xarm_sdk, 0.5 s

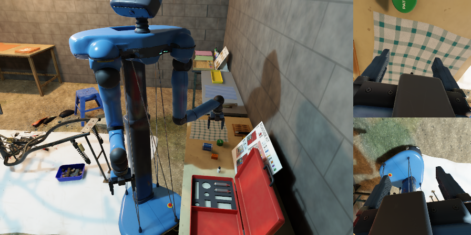R 299 -283 94, 0 0 -100, -34 -94 0, 94. L 112 525 86, 0 -1 -100, -60 -80 0, 90. Base. Camera 1066 -504 980, -70 49 -51, 56 83 2
right.set_servo_cartesian([298.7, -283.3, 94.4, 179.8, -0.2, -19.9])
right.set_gripper_position(850)
left.set_servo_cartesian([111.6, 524.6, 86.4, 179.8, -0.4, -36.9])
left.set_gripper_position(815)
base.move(0.0, 0.0, 0.0)

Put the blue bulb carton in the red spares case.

right.set_servo_cartesian([299.3, -284.7, 94.5, 180.0, -0.1, -19.9])
left.set_servo_cartesian([112.1, 523.3, 87.9, 179.9, -0.3, -36.9])
base.move(-22.6, -94.4, -11.0)
